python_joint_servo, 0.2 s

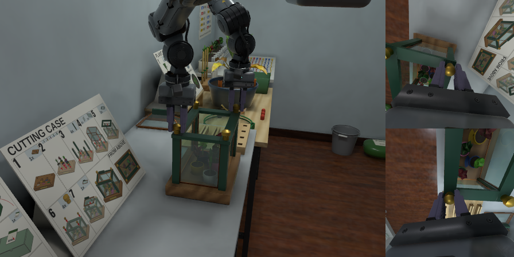R joints 81 3 -126 120 -61 -26 -74, 215 -34 210, 0 0 -100, 99 13 0, 25. L joints 72 38 -105 107 -68 -21 65, 382 176 210, 0 0 -100, 100 -4 0, 25. Torso joints 659. Base. Camera 244 1056 571, 10 -92 -38, -99 -12 3
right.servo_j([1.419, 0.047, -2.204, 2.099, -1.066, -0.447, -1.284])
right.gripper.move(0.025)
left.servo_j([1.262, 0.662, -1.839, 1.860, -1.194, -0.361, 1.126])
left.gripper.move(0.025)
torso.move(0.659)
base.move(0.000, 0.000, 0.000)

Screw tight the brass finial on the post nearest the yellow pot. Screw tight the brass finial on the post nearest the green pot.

right.servo_j([1.367, 0.083, -2.152, 2.095, -1.134, -0.473, -0.830])
right.gripper.move(0.000)
left.servo_j([1.313, 0.649, -1.907, 1.868, -1.153, -0.338, 0.675])
left.gripper.move(0.000)
